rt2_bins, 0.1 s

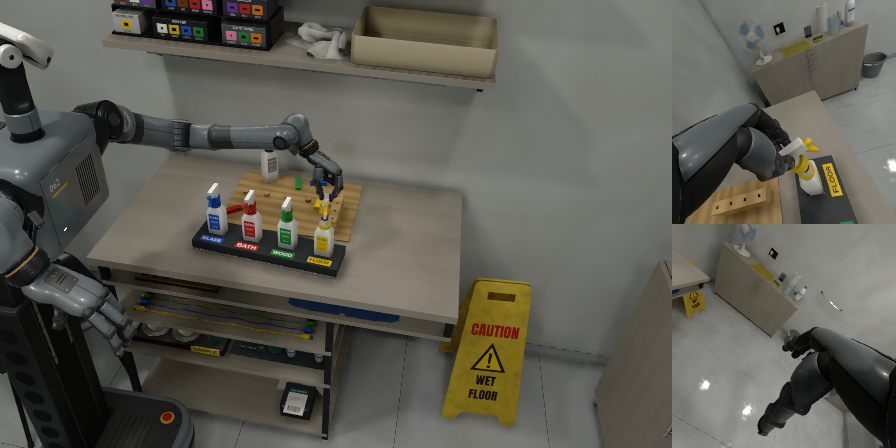R 391 -409 1328, 0 0 -100, 100 0 0, 96, tips 17 -13 122, 29 106 123, 6 107 125, -18 107 121. L 636 415 1069, 1 -26 -97, -99 -15 3, 8, tips 17 -35 123, 25 -60 125, 6 -59 124, -14 -43 56. Base. Camera 858 -987 2051, -11 79 -61, 99 16 4

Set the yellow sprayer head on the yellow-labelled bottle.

0 128 128 128 128 128 128 0 128 128 128 128 128 128 128 128 128 128 128 128 128 128 127 128 128 128 255 128 128 128 128 128 128 128 128 128 128 128 128 128 128 128
